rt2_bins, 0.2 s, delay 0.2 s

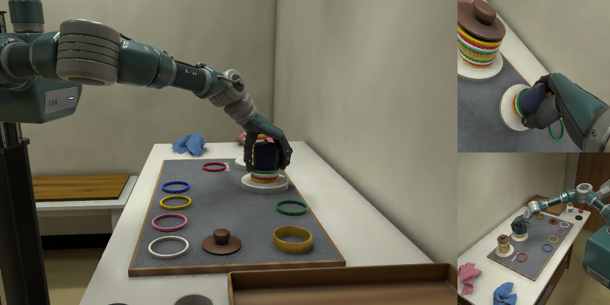R 649 44 73, 2 -2 -100, 85 52 1, 66, tips 15 6 124, 21 88 125, 4 87 125, -12 82 122, -28 84 109. Camera 760 -872 361, -21 94 -27, 98 22 0

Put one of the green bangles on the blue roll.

0 129 128 150 128 128 128 63 128 126 128 128 129 128 128 129 128 128 129 128 128 130 128
